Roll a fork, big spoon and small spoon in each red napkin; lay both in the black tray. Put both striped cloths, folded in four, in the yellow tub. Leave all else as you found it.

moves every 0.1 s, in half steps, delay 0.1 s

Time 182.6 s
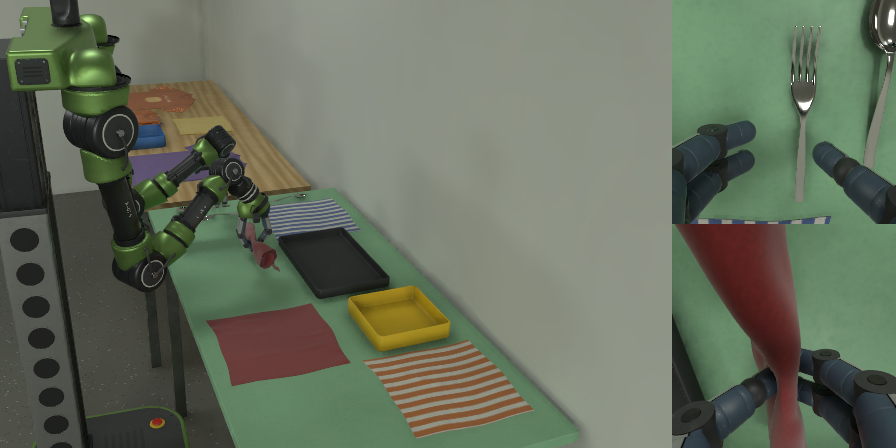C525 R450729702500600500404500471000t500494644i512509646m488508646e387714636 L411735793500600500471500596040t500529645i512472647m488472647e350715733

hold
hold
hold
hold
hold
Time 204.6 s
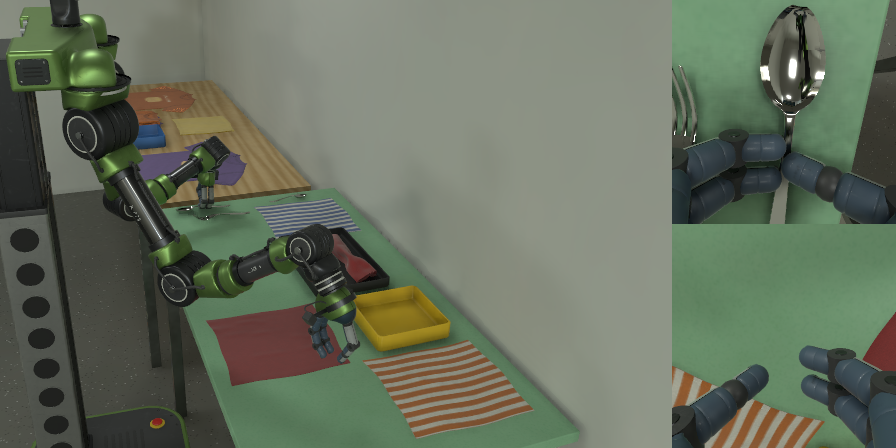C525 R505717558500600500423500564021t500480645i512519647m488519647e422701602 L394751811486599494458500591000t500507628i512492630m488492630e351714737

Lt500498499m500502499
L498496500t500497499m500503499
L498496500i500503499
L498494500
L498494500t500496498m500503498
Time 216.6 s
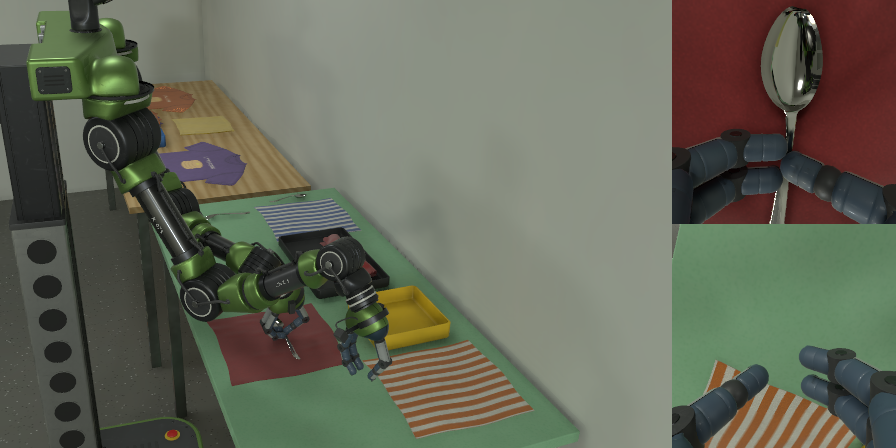C525 R521717544500600500423500564021t500480645i512519647m488519647e437701589 L476750622494599514591500541000t500507628i512493630m488492630e402690669

Lt500497498i500502499m500502499
Lt500503500i500497500m500498500
Lt500509501i500492501m500493501
Lt500511501i500490501m500491501
Lt500509501
L498498502t500504500
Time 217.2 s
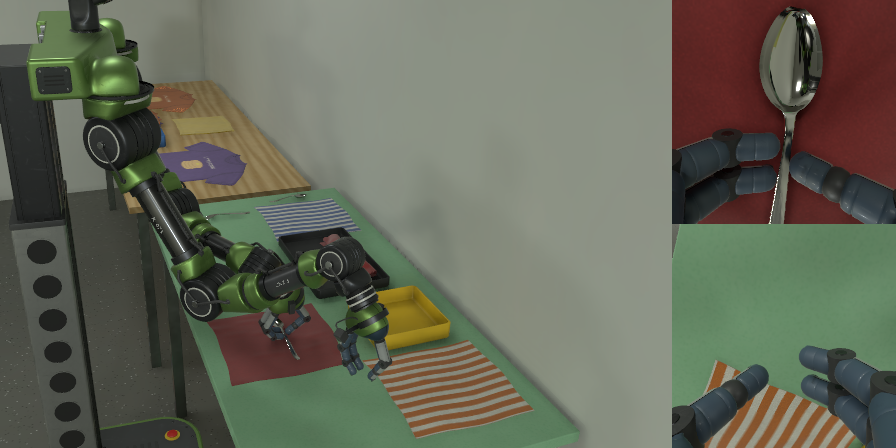C525 R521717544500600500423500564021t500480645i512519647m488519647e437701589 L476751622493599514591500541010t500514629i512487631m488487631e402690669

Lt500501500
hold
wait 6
L497472504498498498500
L495448507
L494438513496496499500
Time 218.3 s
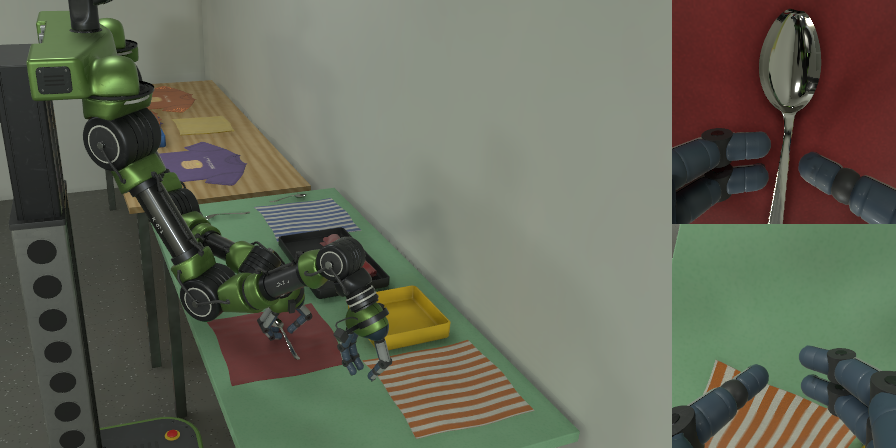C525 R521717544500600500423500564021t500480645i512519647m488519647e437701589 L476749622494599514591500542017t500518629i512483631m488483631e402690669

L490446519496496499500
L488460534496494499500
L486468548498492498500
L482472569498490498500
L476474586498488498500
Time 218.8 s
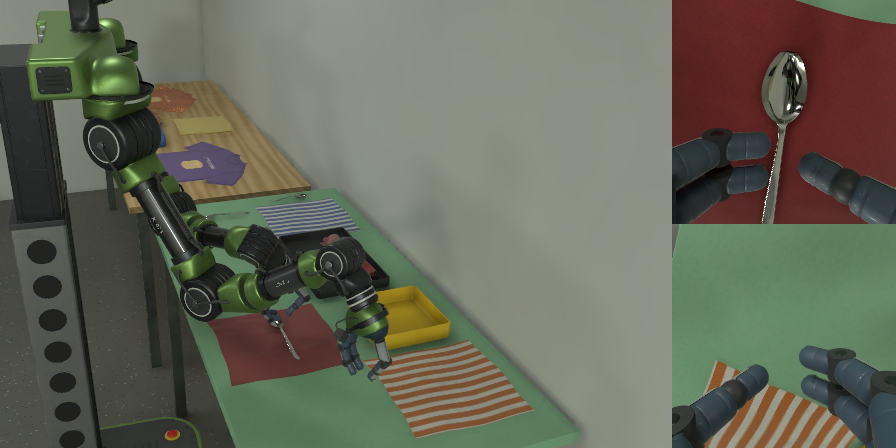C525 R521717544500600500423500564021t500480645i512519647m488519647e437701589 L474740628495599511589500545018t500518629i512483631m488483631e400694673

L472478602498486500500
L470480615498484500500
L467484623500482500500
L467488625500480500500
L467492625500478500500
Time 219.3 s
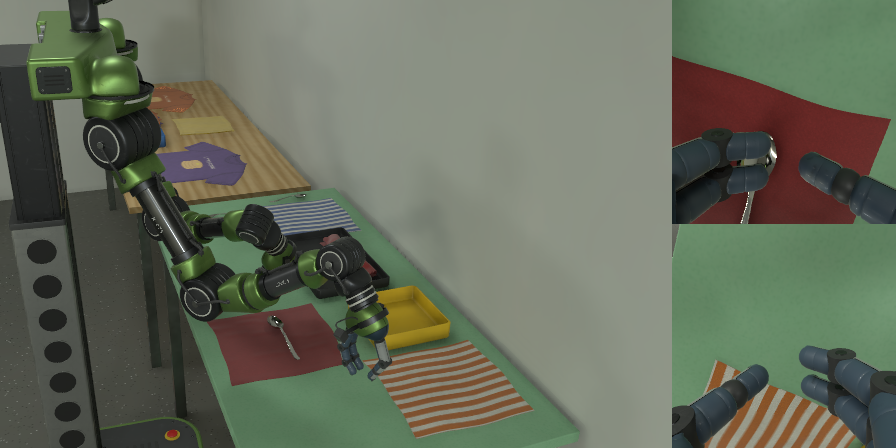C525 R521717544500600500423500564021t500480645i512519647m488519647e437701589 L469736648494599509584500554018t500518629i512483631m488483631e393703685

L465494623500478500500
L465494625500476500500
L464494629500474500500
L464496635500470500500
L463496640500468500500
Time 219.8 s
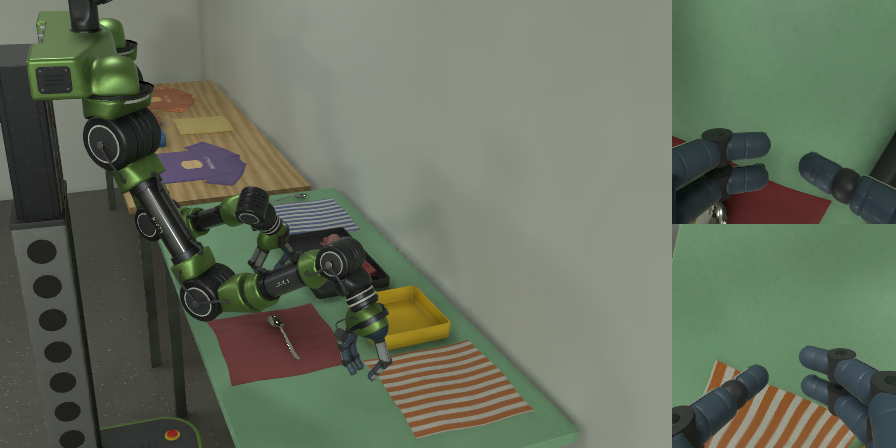C525 R521717544500600500423500564021t500480645i512519647m488519647e437701588 L463735673493600507574501567017t500518629i512483631m488483631e385709698

L461496644500466498500
L460496646502464498500
L456498649502464500500
L454498647502462500500
L452498647500462500500
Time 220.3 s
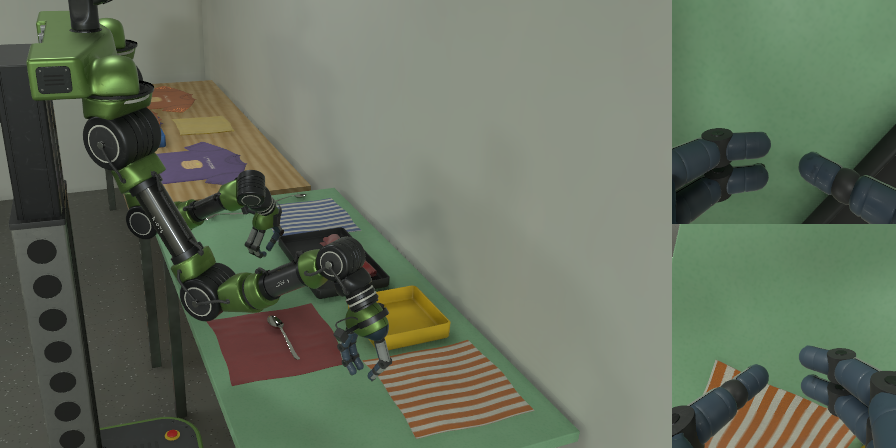C525 R521717544500600500423500564021t500480645i512519647m488519647e437701588 L456734702493600504557500582017t500518629i512483631m488483631e376713708

L447498646500460500500
L443498644502460500500
L439498643502460500500
L437500639502460500500
L434500635502460500500
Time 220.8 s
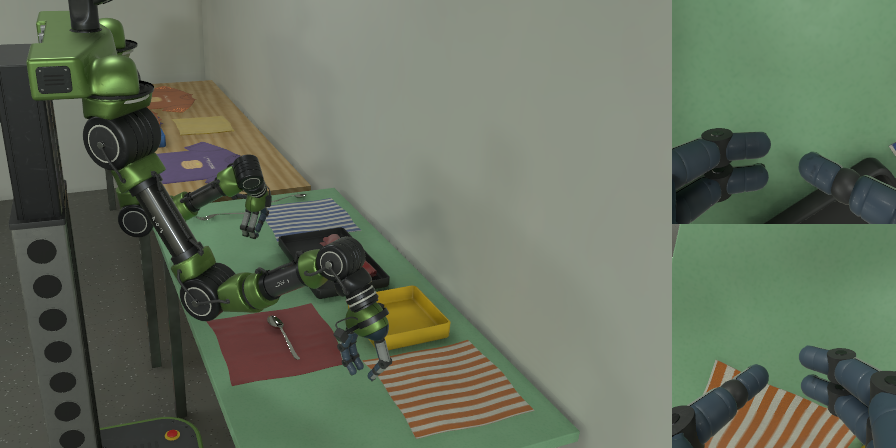C525 R521717544500600500423500564021t500480645i512519647m488519647e437701588 L446734730492600502533501595017t500518629i512483631m488483631e367715714

L434502633502460502500
L433504629502460502500
L433506627502460502500
L435506623502460500500
L438508617502460500500
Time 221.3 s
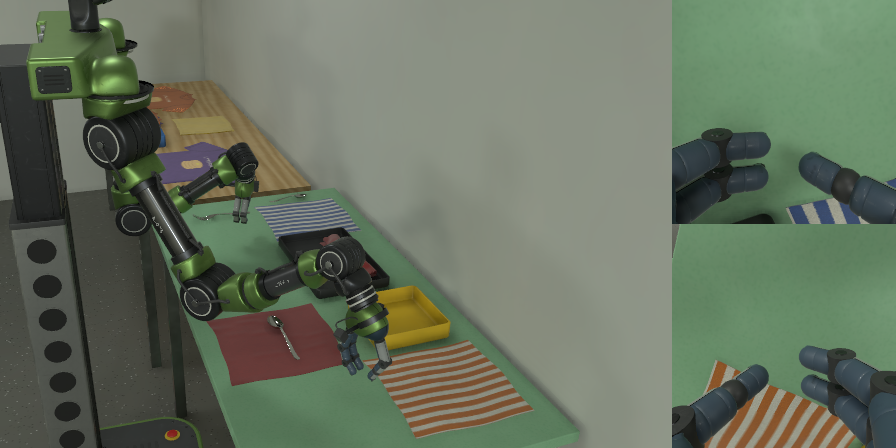C525 R521717544500600500423500564021t500480645i512519646m488519647e437701588 L433735758492600499503501600017t500518629i512483631m488483631e362715716

L441508610502462500500
L444510604502466502500
L448510597502468502500
L451510591502472502500
L454512584502474500500
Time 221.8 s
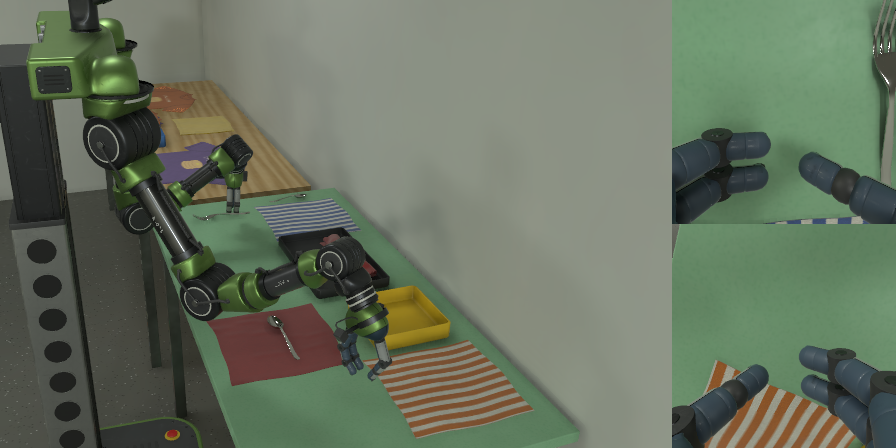C525 R521717544500600500423500564021t500480645i512519647m488519647e437701588 L423736777492600498481501598018t500518629i512483631m488483631e363715718

L457512578502476500500
L460514571502478500500
L464518565500482500500
L467524560500484500500
L469534556500486500500
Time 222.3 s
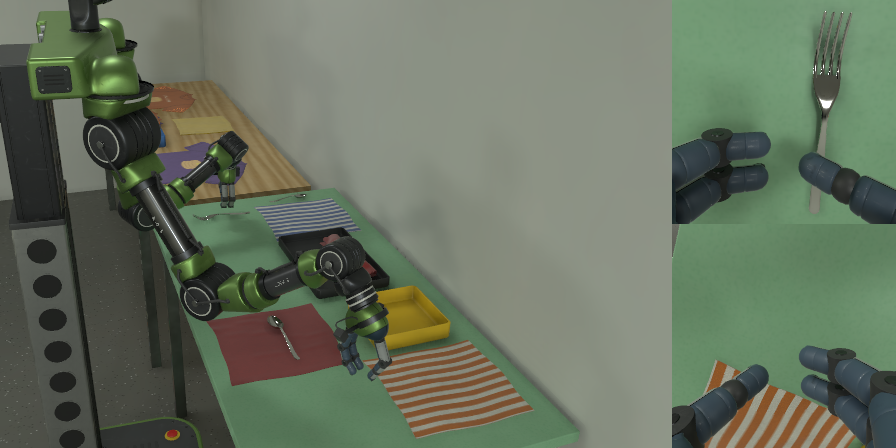C525 R520717544500600500423500564021t500480645i512519647m488519647e437701588 L416739791492600496466501594018t500518629i512483631m488483631e366715722

L472542550502488500500
L478536535
L488522520502494500500
hold
hold
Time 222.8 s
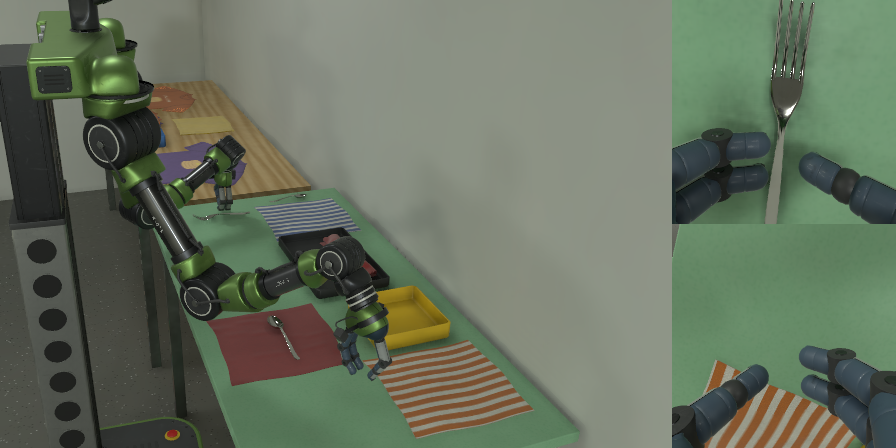C525 R520717544500600500423500564021t500480645i512519647m488519647e437701588 L412746799492600496460500592018t500518629i512483631m488483631e366714724

L498500500500500500500
hold
L498502500500502500500
L502504500
L504508500500504500500
L506510499500504500500
L506512501500504500500
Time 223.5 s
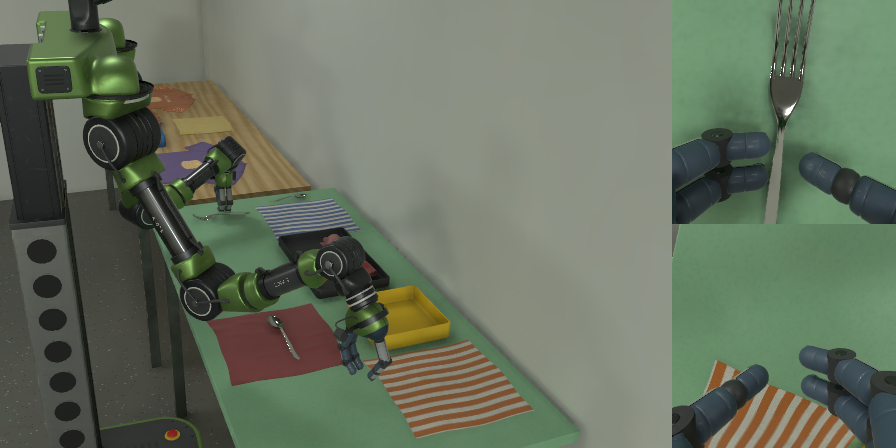C525 R520717544500600500423500564021t500480645i512519647m488519647e437701588 L412746799492600497460500592018t500518629i512483631m488483631e366714724

L506512499500504500500
L504514500
L502514500500502500500
L500514500
L500514500
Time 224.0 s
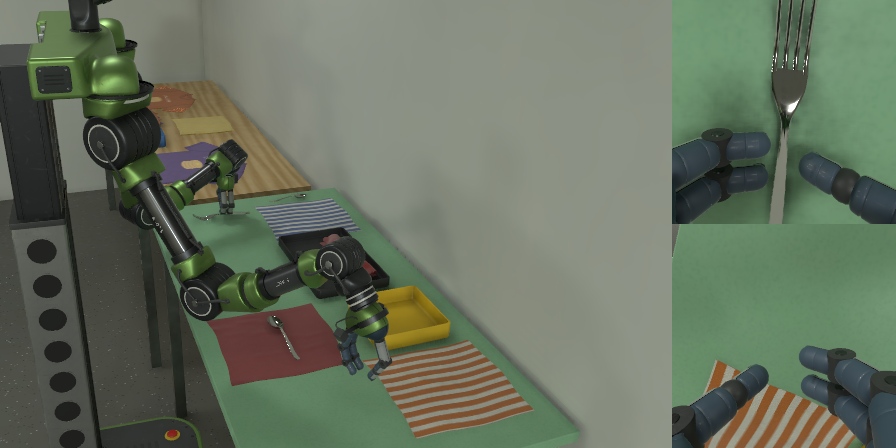C525 R521717544500600500423500564021t500480645i512519647m488519647e437701588 L413749799492600497463500593018t500518629i512483631m488483631e366714724

L500514500
L500516500
L498512500
hold
hold
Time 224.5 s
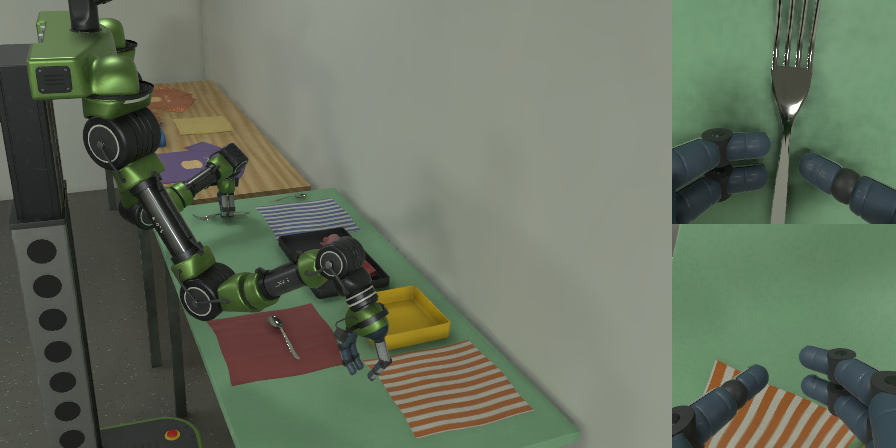C525 R521717544500600500423500564021t500480645i512519647m488519647e437701588 L414752799492600497463500593018t500518629i512483631m488483631e366714724

hold
L498500500
hold
hold
L500502500
hold
hold
L498500500
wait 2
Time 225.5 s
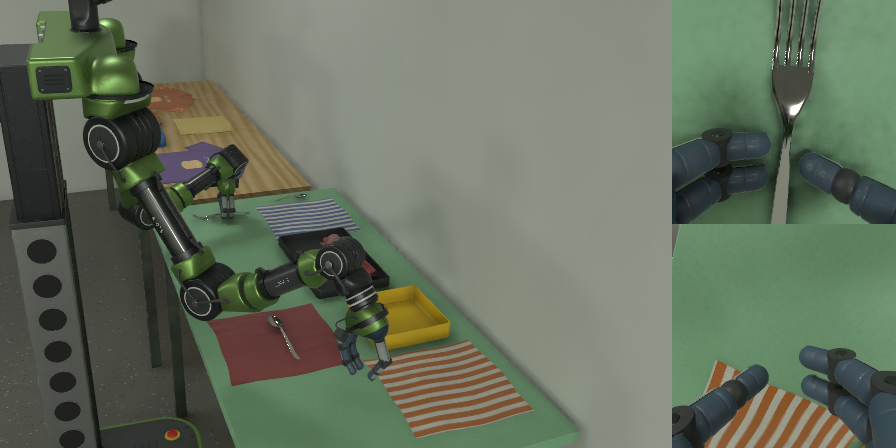C525 R521717544500600500423500564021t500480645i512519647m488519647e437701588 L414753799492600497463500593018t500518629i512483631m488483631e366714724

Lt500495500i500505500m500505500
hold
Lt500495500i500505500m500505500
Lt500495500i500505500m500505500
Lt500495500i500505500m500505500
Lt500498501i500505500m500505500
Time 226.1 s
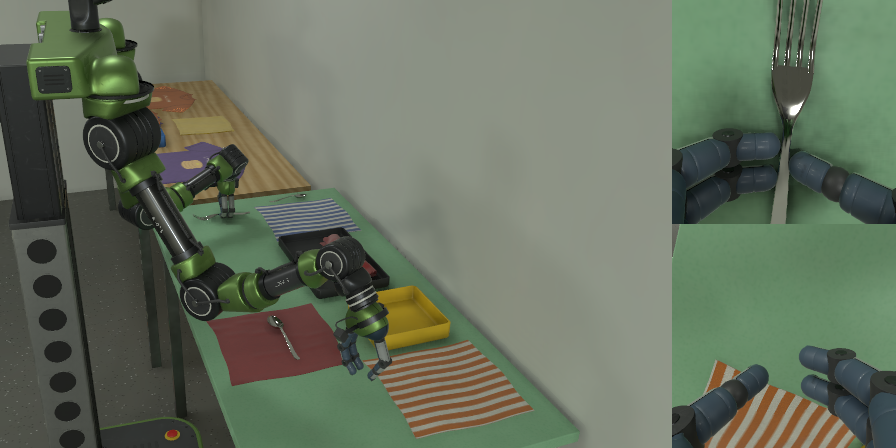C525 R520717544500600500423500564021t500480645i512519647m488519647e437701588 L414753799492600497463500593005t500511629i512490631m488489631e366714724

Lt500499499i500501499m500501499
Lt500497498i500502498m500502498
Lt500495496i500503497m500504497
Lt500494496
Li500504498
Lt500497499i500503499
Lt500499500i500502499m500503498
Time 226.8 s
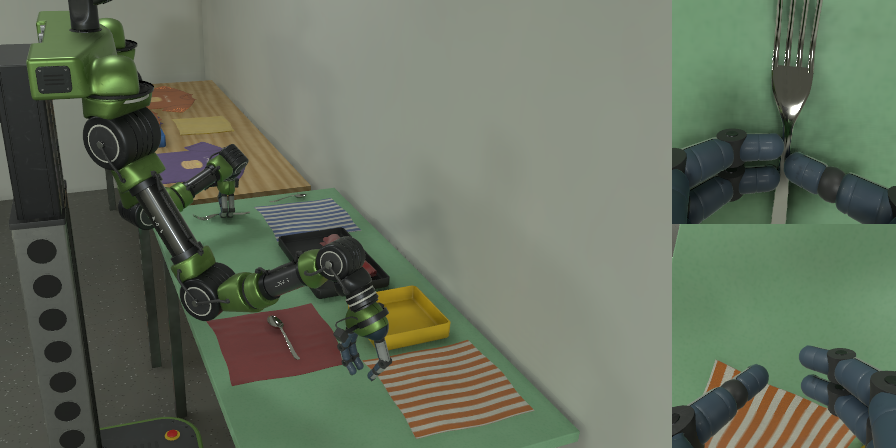C525 R520717544500600500423500564021t500480645i512519647m488519647e437701588 L414752799492600497463500593000t500508627i512491630m488491631e366714724

hold
hold
L498502500
hold
L498500500
hold
L498498500
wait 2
L496498500
L496496500t500498500i500502499
Lt500498499m500503499
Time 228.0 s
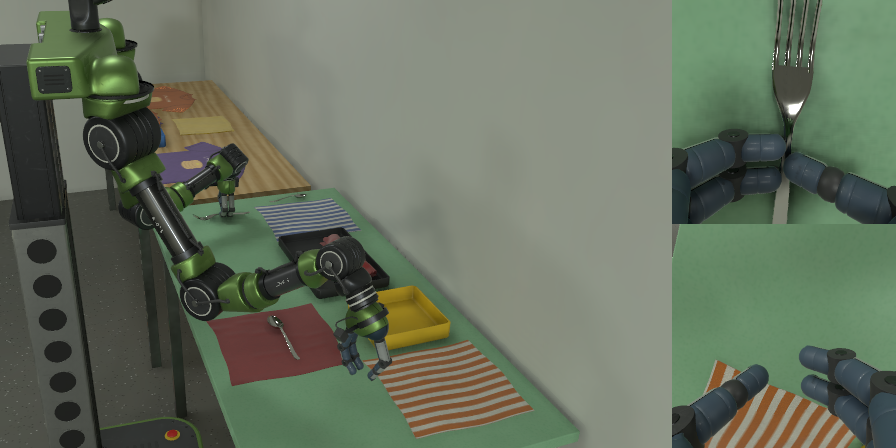C525 R521717544500600500423500564021t500480645i512519647m488519647e437701588 L414752799492600497463500593000t500508628i512492630m488492630e366714724

L498496500t500497499i500503499
Lt500497498m500504498
L498496500
L498494500i500503498
L498492500
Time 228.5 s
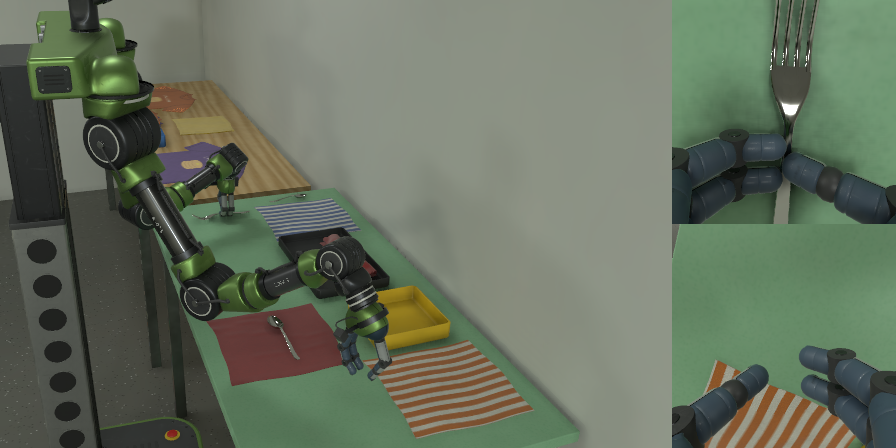C525 R521717544500600500423500564021t500480645i512519647m488519647e437701588 L414751799492600497463500593000t500508628i512493630m488492630e366714724

hold
L498494500
L498494500
L498490500
L498488500
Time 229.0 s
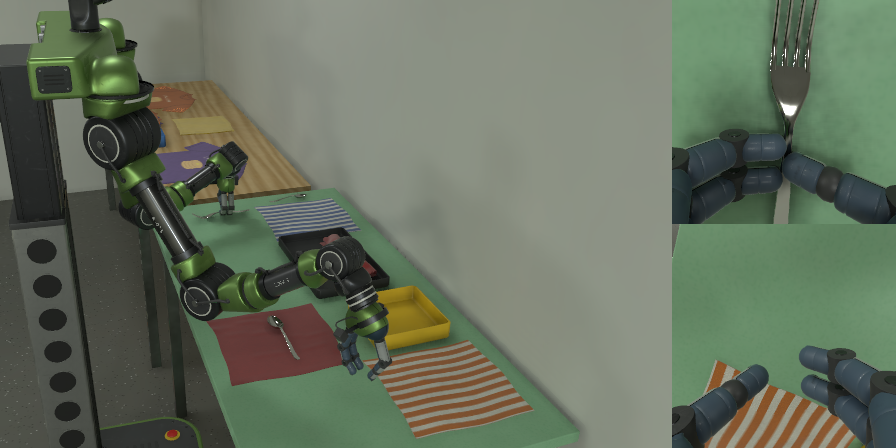C525 R520717544500600500423500564021t500480645i512519647m488519647e437701588 L414750799492600497463500593000t500508628i512493630m488492630e366714724

L498486502
L498486502
L498486500
L498488500
L498490500
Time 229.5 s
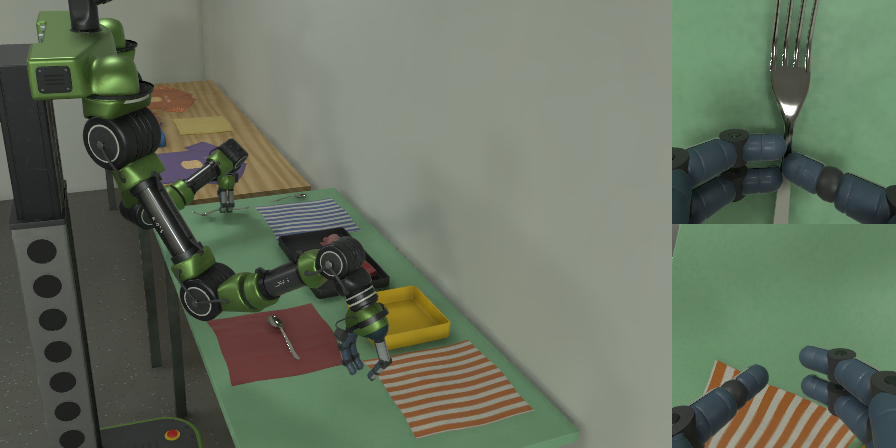C525 R521717544500600500423500564021t500480645i512519647m488519647e437701588 L414748799492600497463500593000t500508628i512493630m488492630e367714724

hold
hold
hold
hold
L504480487500506500500
L511460474500510500500
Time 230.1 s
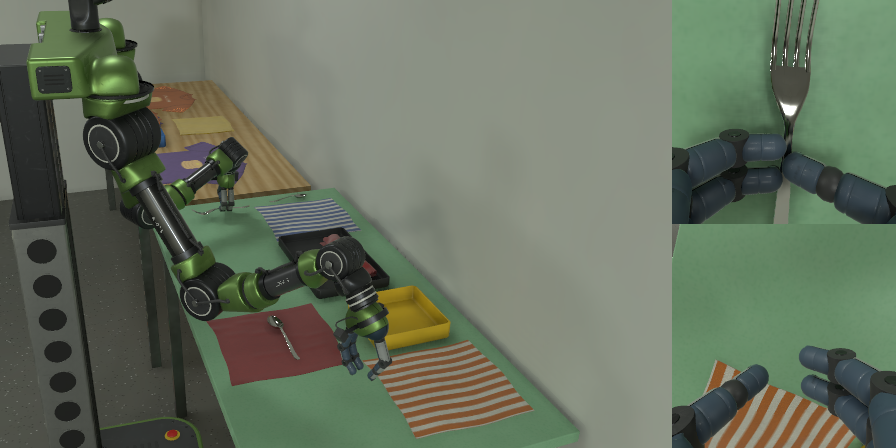C525 R520717544500600500423500564021t500480645i512519647m488519647e437701588 L414747799492600497463500593000t500508628i512493630m488492630e367714725

L517452460500516500500
L520456453500516500500
L522470447500518500500
L525480442498520500500
L527486438498524500500
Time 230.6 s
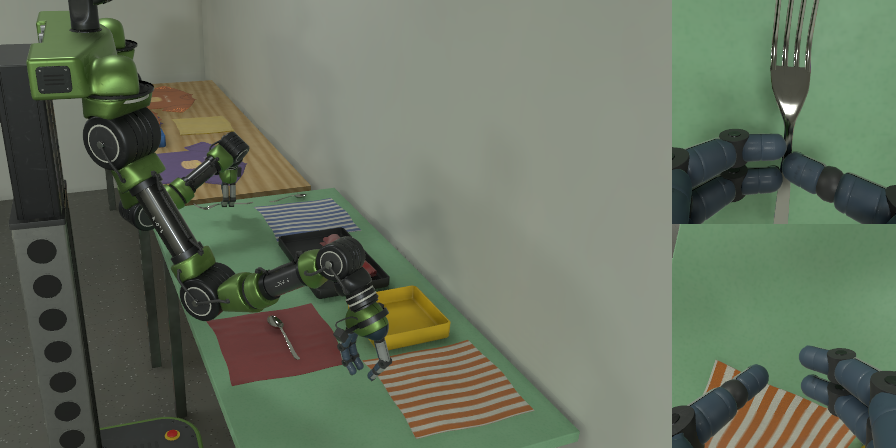C525 R520717544500600500423500564021t500480645i512519647m488519647e437701588 L418739791491600498473499596000t500508628i512493630m488492630e366715723

L530488434498526500500
L533490427500528500500
L537492421500528500500
L540492414500532498500
L543492408498534498500
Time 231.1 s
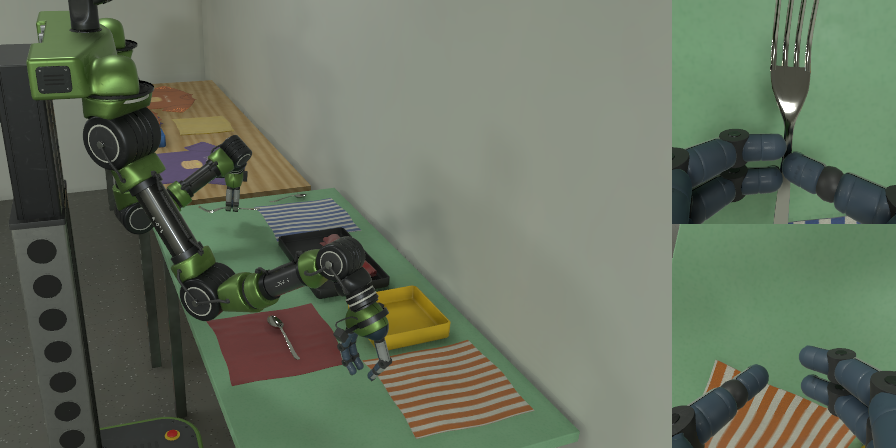C525 R520717544500600500423500564021t500480645i512519647m488519647e437701588 L424737777491600500490499600000t500508628i512493630m488492630e363715719

L546492402498536498500
L550494397498538500500
L551494391498540500500
L554496384498542500500
L557496378498542498500
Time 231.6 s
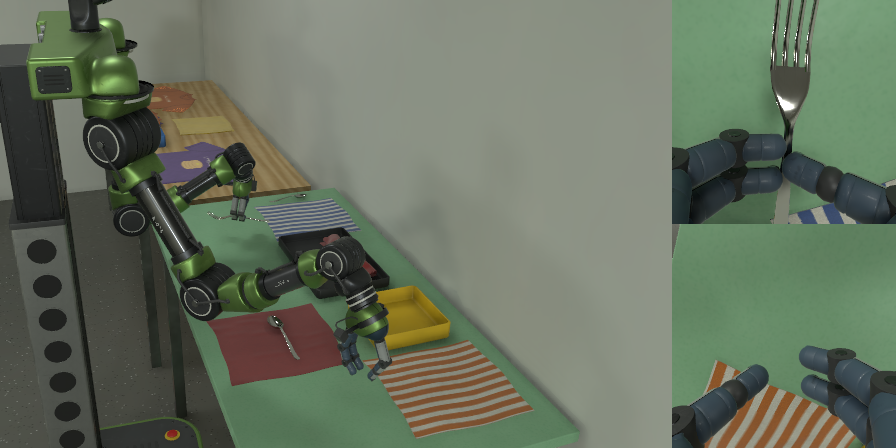C525 R521717544500600500423500564021t500480645i512519647m488519647e437701588 L434736757491600502516500599000t500508628i512493630m488492630e360715716

L559496374498542498500
L559498372498542498500
L558498370498540500500
L558500368498538500500
L558498364498538500500
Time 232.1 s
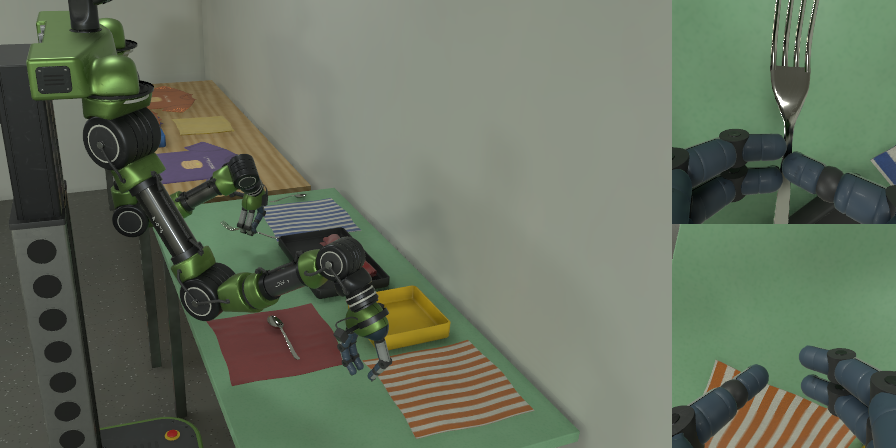C525 R521717544500600500423500564021t500480645i512519647m488519647e437701588 L446736732492600505543500590000t500508628i512493630m488492630e363715715

L554500362498536498500
L549500359498536498500
L545502357498534498500
L541502356498532500500
L539500356498532500500
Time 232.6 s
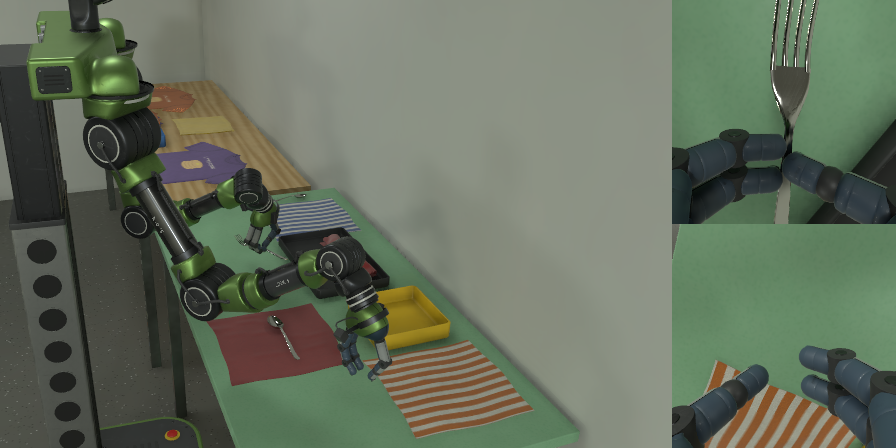C525 R521717544500600500423500564021t500480645i512519647m488519647e437701588 L456736704493600506564499577000t500508628i512493630m488492630e371714711

L535502359498530500500
L531502361498530498500
L528502366498528498500
L524502370498526498500
L523502374498526500500
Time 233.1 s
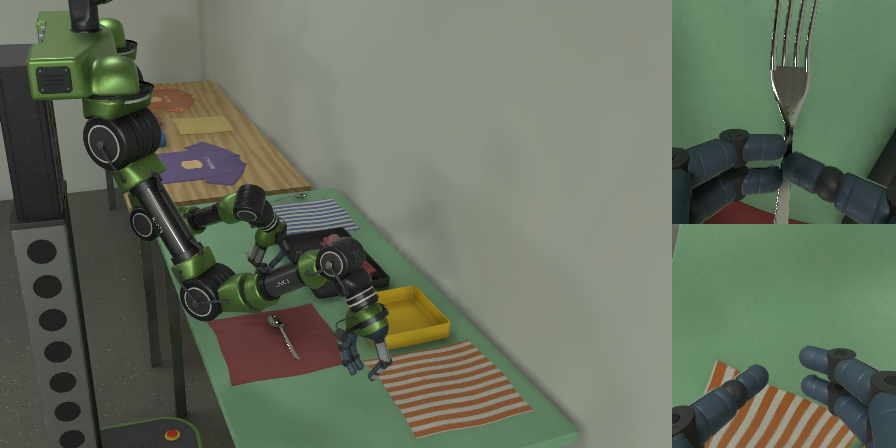C525 R521717544500600500423500564021t500480645i512519647m488519647e437701588 L462737676494600508578500563000t500508628i512493630m488492630e380712702

L521504380498524500500
L520504387498524500500
L519504393498522500500
L518502399498522498500
L516504405498520498500
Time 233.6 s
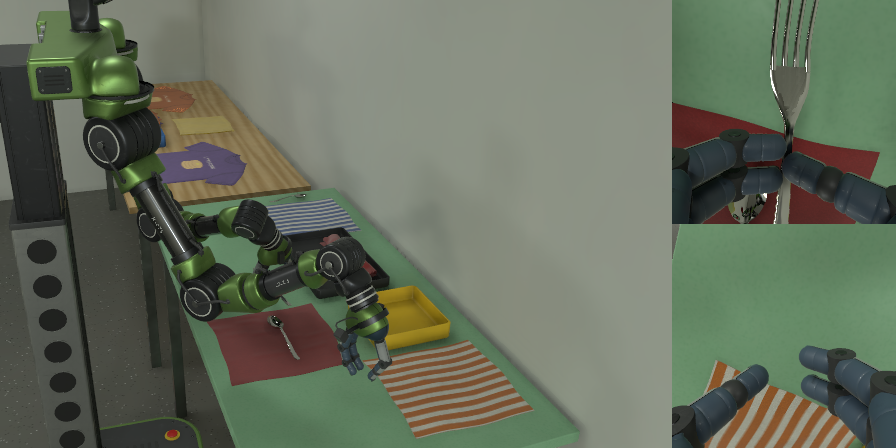C525 R521717544500600500423500564021t500480645i512519647m488519647e437701589 L467738653495600508587500549000t500508628i512493630m488492630e388707692

L517506411498520498500
L516510415498518500500
L514516420500518500500
L511520424500516500500
L509524428500516498500
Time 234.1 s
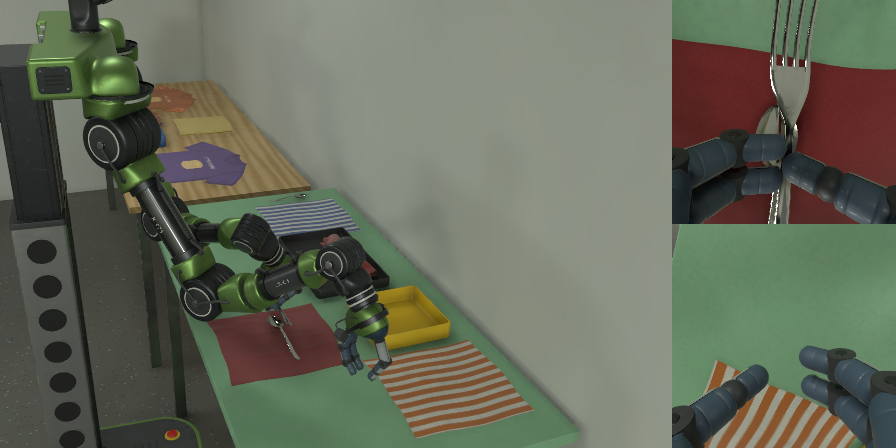C525 R521717544500600500423500564021t500480645i512519647m488519647e437701589 L471740636496600509593500537000t500508628i512493630m488492630e393702682

L508526431498516498500
L508526437498516498500
L504518453
hold
hold
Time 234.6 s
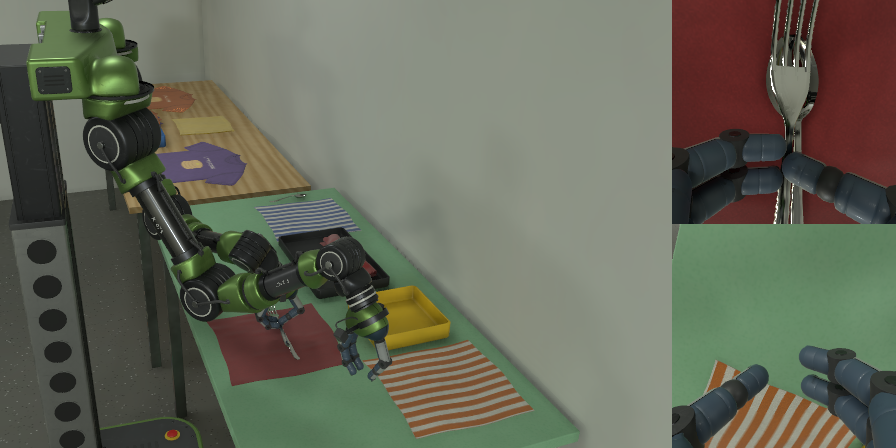C525 R521717544500600500423500564021t500480645i512519647m488519647e437701589 L472745623497600509596500528000t500508628i512493630m488492630e396697675

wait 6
L498496502
hold
hold
hold
hold
L498502502
L498506502
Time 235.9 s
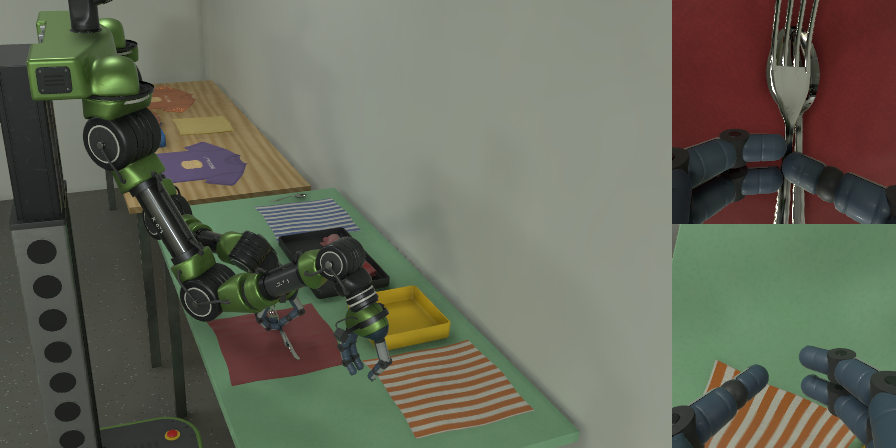C525 R521717544500600500423500564021t500480645i512519647m488519647e437701589 L472745623498600508596500528000t500508628i512493630m488492630e396697675

L499508504
L499510504
L499508504
L499510504
L499508504
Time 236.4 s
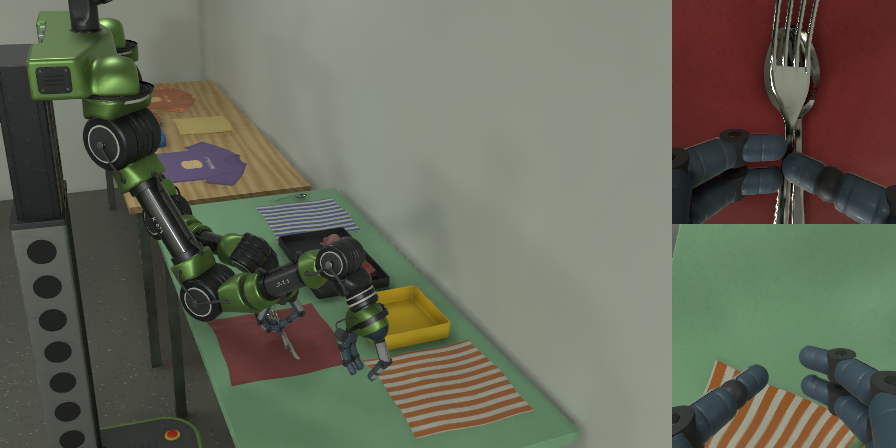C525 R521717544500600500423500564021t500480645i512519647m488519647e437701589 L473747623498600508596500528000t500508628i512493630m488492630e396697675

L499510504
L499508504
L499508504
hold
L498502502500500500500
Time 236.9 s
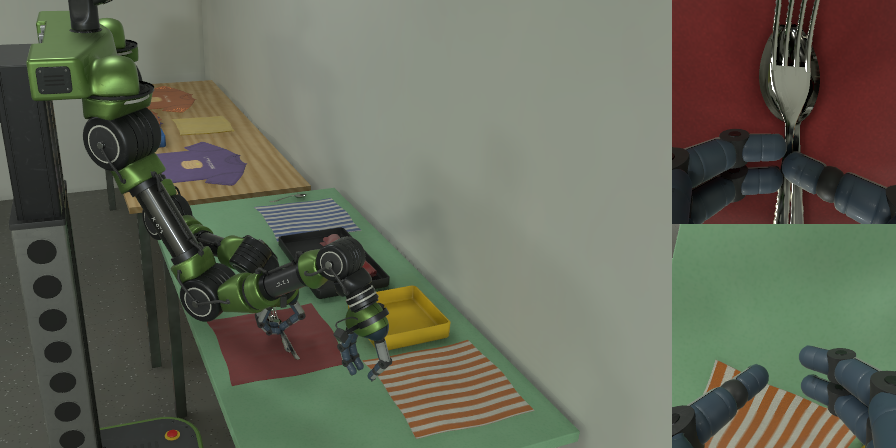C525 R521717544500600500423500564021t500480645i512519647m488519647e437701589 L473749623498600508596500528000t500508628i512493630m488493630e396697675

hold
hold
hold
hold
Lm500503499
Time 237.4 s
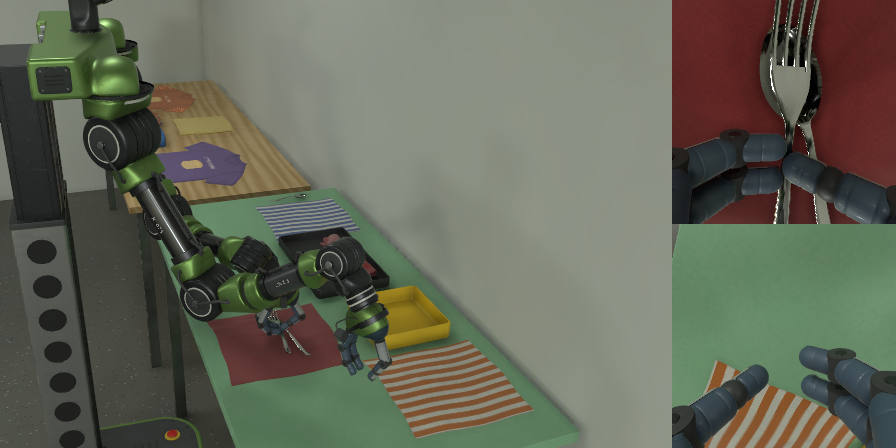C525 R521717544500600500423500564021t500480645i512519647m488519647e437701589 L473749624497600509596500528000t500508628i512493630m488493630e396697675

Lt500501500i500498500m500499500
Lt500507501i500493500m500493500
Lt500509502i500491501m500491501
Lt500508501
Lt500504501
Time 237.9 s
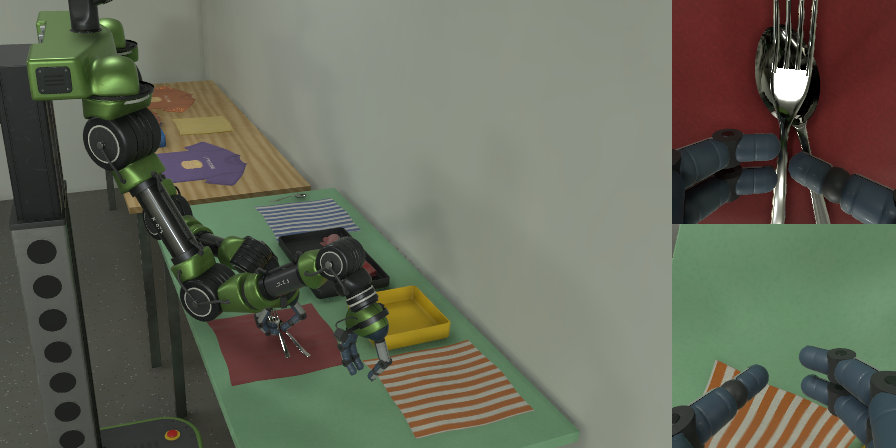C525 R521717544500600500423500564021t500480645i512519647m488519647e437701589 L473749624497600509596500528009t500513629i512487630m488487630e396697675

Lt500503500
hold
hold
Lt500501501
L496494500i500499500m500499500
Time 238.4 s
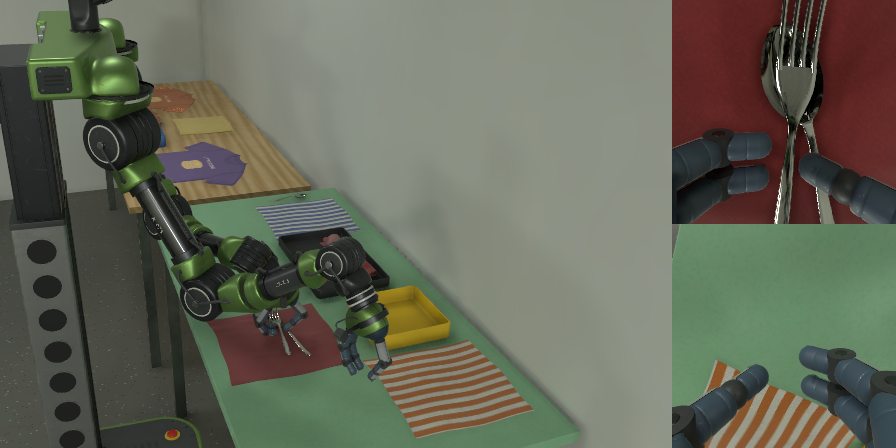C525 R521717544500600500423500564021t500480645i512519647m488519647e437701589 L473749624497600508596500528017t500518629i512484631m488484631e396697675

L496474502498498500500
L495452505498498498500
L495444511496494499500
L494448519496494499500
L494460533496490499500
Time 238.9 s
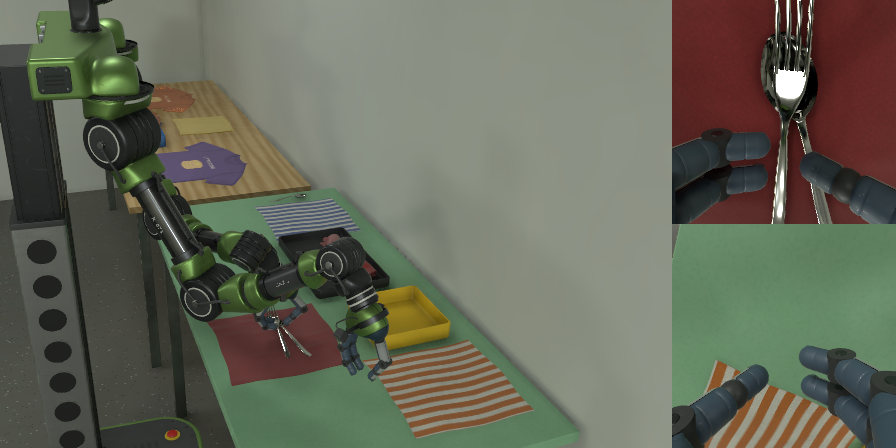C525 R521717544500600500423500564021t500480645i512519647m488519647e437701589 L473744624498600507596500529018t500519630i512483631m488483631e396698676

L494468547496490499500
L494474565496486499500
L494476581494486499500
L496478597496482499500
L495480609496482497500
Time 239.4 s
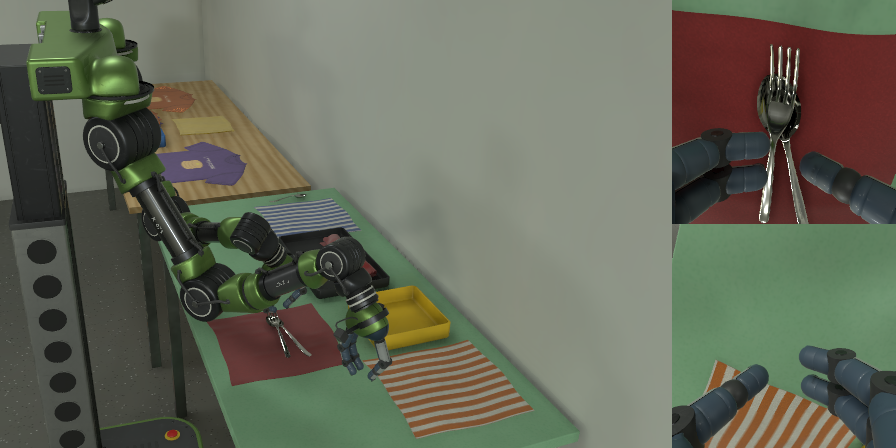C525 R521717544500600500423500564021t500480645i512519647m488519647e437701589 L472737633499600504593500536019t500519630i512483631m488483631e394701682

L496482617496478497500
L495486622496478499500
L495488622498476498500
L495492620498476498500
L493492622498476498500
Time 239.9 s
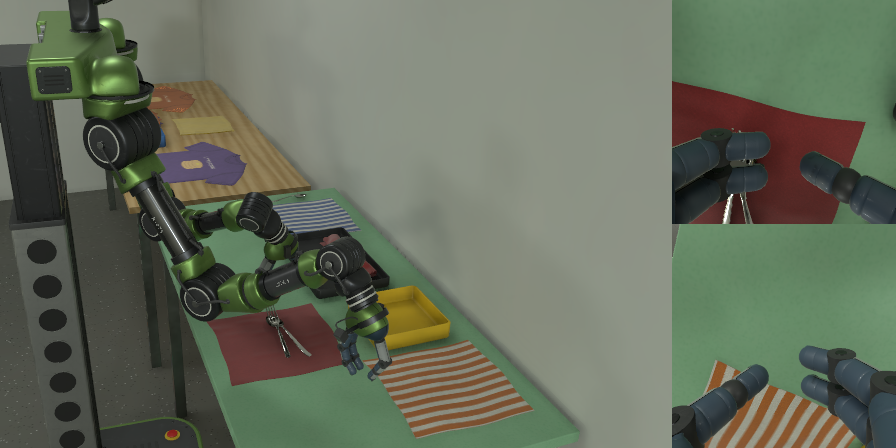C525 R521717544500600500423500564021t500480645i512519647m488519647e437701589 L472734656500600500587500549019t500519630i512483631m488483631e389707693

L493494624498474498500
L494494628500472498500
L494494632500470498500
L493492636500470498500
L491494640500468500500
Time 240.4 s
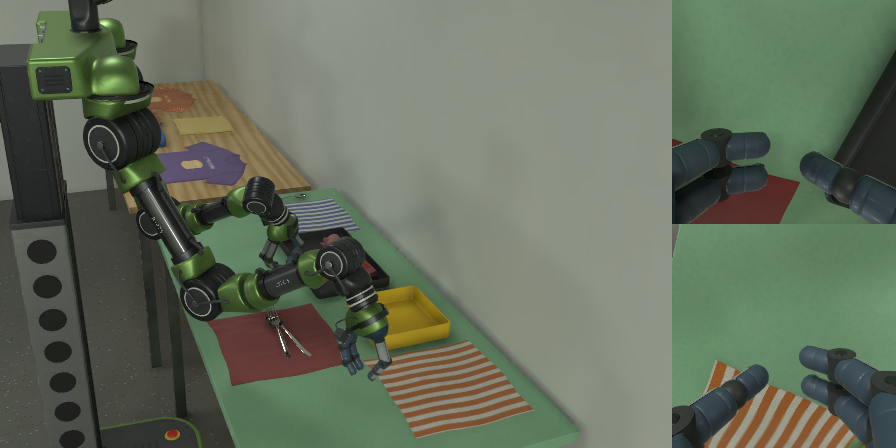C525 R521717544500600500423500564021t500480645i512519647m488519647e437701588 L472733680501600498577500564019t500519630i512483631m488483631e384710702

L492494644500468500500
L492494646500466500500
L492494648500464498500
L492494646500464498500
L493498610502474498500
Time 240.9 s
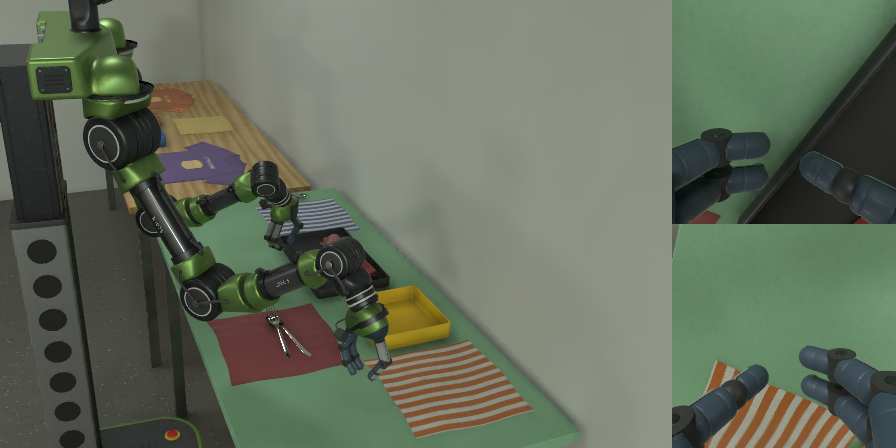C525 R521717544500600500423500564021t500480645i512519647m488519647e437701588 L471732711502600497559501581019t500519630i512483631m488483631e381712711

L494498565
L495498527502494500500
L497498508
hold
hold
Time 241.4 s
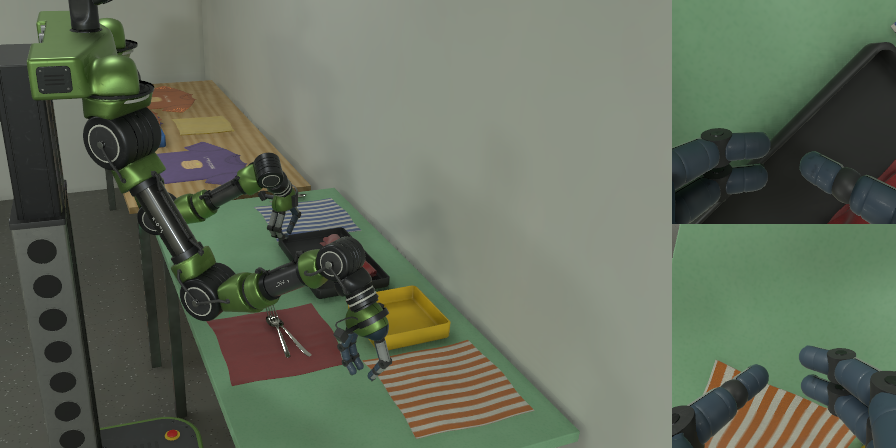C525 R521717544500600500423500564021t500480645i512519647m488519647e437701588 L470732722503600498551500586019t500519630i512483631m488483631e381712713

L496498547500488498500
L494498595500478498500
L492498634500468498500
L492498648500466498500
L490498650500464498500
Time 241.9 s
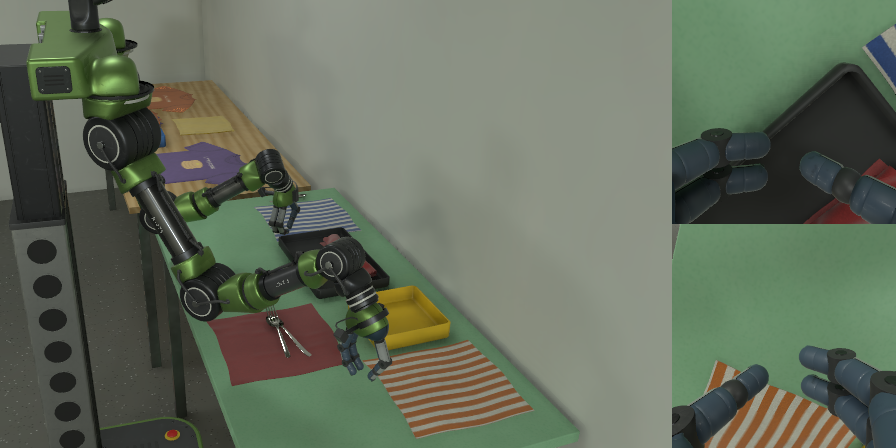C525 R521717544500600500423500564021t500480645i512519647m488519647e437701588 L470732733504600498543500590019t500519630i512483631m488483631e382712715

L490498650500464496500
L488500651500464496500
L488502649500464496500
L490502646502466498500
L489504642502466498500
